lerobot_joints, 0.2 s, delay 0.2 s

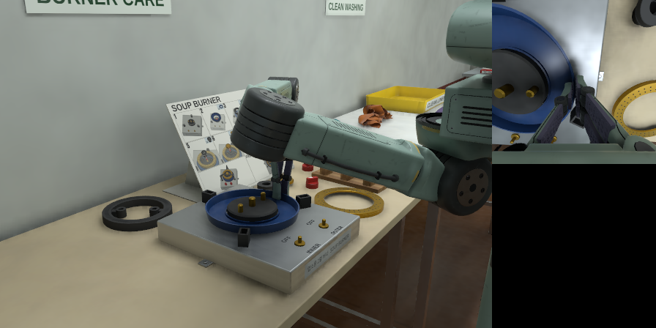R joints -58 109 81 122 71 90 -66, 616 -31 77, 0 4 -100, 2 -100 -4, 4. Torso joints 589. Base. Camera 43 810 479, 60 -74 -31, -78 -62 -1
{"j1.pos": -58.4, "j2.pos": 108.6, "j3.pos": 81.1, "j4.pos": 122.4, "j5.pos": 70.6, "j6.pos": 89.6, "j7.pos": -65.9, "grip.pos": 3, "t1.pos": 589.2, "forward.pos": 0.0, "left.pos": 0.0, "turn_left.pos": 0.0}

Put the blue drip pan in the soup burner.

{"j1.pos": -58.2, "j2.pos": 108.5, "j3.pos": 81.9, "j4.pos": 122.7, "j5.pos": 71.3, "j6.pos": 89.4, "j7.pos": -66.2, "grip.pos": 0, "t1.pos": 589.2, "forward.pos": -0.1, "left.pos": 0.1, "turn_left.pos": 0.0}
